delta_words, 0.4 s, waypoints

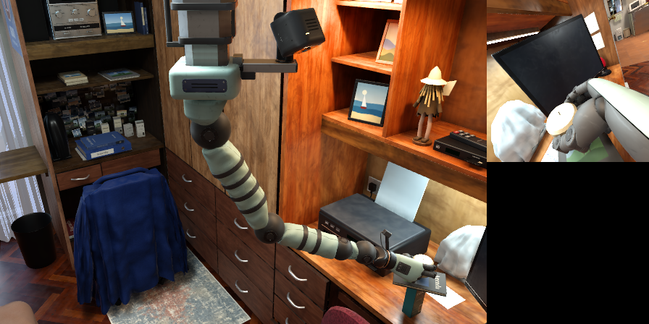R 610 922 1120, 69 44 57, 64 0 -77, 59, tips 15 6 124, 24 81 125, 5 81 125, -12 43 55, -28 40 51. Base. Camera 1146, 0 43 90, 100 0 0

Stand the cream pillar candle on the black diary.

R down 7 near 2 tipnear 1 close 14t503531496i499484498m500485497r500500500l500500500 B500500500
